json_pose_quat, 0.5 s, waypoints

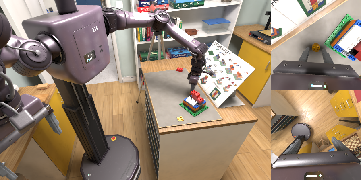R 284 -418 1248, 0 0 -100, 0 -100 0, 110. L 536 421 876, 0 0 -100, -6 -100 0, 45. Base. Camera 595 -483 1557, -39 68 -62, 90 44 -8
{"right": {"position": [0.284, -0.418, 1.248], "rotation": [0.000, 1.000, 0.001, -0.001], "gripper": 0.110}, "left": {"position": [0.536, 0.421, 0.876], "rotation": [0.001, 1.000, -0.031, 0.001], "gripper": 0.045}, "base": [0.000, 0.000, 0.000]}

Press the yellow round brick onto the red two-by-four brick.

{"left": {"position": [0.536, 0.421, 0.849]}}
